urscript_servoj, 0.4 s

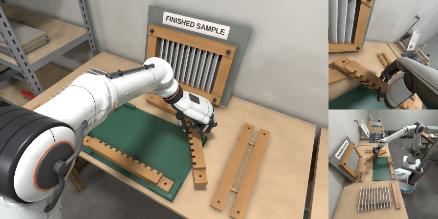R joints -32 16 100 -60 65 70, 622 219 92, -1 -2 -100, 84 -55 0, 34, tips 22 40 176, 33 95 177, 9 95 177, -14 61 80, -31 59 73. Torso joints 403. Base. Camera 230 -158 736, 40 58 -71, 82 -57 0
servoj([-0.5639, 0.2834, 1.7488, -1.0512, 1.1385, 1.2189])
rq_move(191)
set_thumb([0.022, 0.040, 0.176])
set_index([0.033, 0.095, 0.177])
set_middle([0.009, 0.095, 0.177])
set_ring([-0.014, 0.061, 0.080])
set_little([-0.031, 0.059, 0.073])
set_torso([0.403])
set_base([0.000, 0.000, 0.0000])

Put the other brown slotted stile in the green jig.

servoj([-0.6407, 0.2125, 1.8368, -0.9381, 0.8837, 1.0020])
rq_move(219)
set_thumb([0.024, 0.065, 0.168])
set_index([0.031, 0.083, 0.174])
set_middle([0.009, 0.082, 0.172])
set_ring([-0.015, 0.061, 0.080])
set_little([-0.030, 0.059, 0.073])
